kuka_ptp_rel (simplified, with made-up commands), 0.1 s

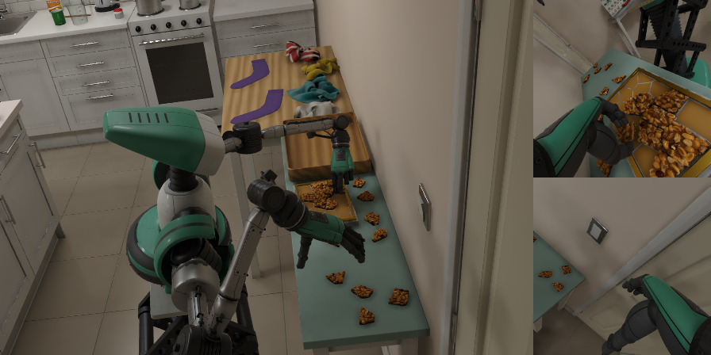R joints 116 95 -54 118 -80 105 -156, 318 -396 421, 3 -1 -100, 100 0 3, 96, tips 15 -12 123, 21 106 124, 4 106 125, -13 107 122, -28 104 102. L joints 78 48 -72 48 115 -97 -107, 529 354 55, 0 -2 -100, 29 96 -2, 31, tips 15 -22 124, 24 -66 125, 6 -69 125, -10 -40 62, -21 -39 56. Torso joints 269. Base. Camera 131 -1295 1229, 8 83 -54, 98 -17 -12

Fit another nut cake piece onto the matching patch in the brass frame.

L: PTP_REL {A1 -0.37, A2 -0.10, A3 0.03, A4 -0.10, A5 -0.07, A6 0.29, A7 -0.23}
L: GRIP(16.0)
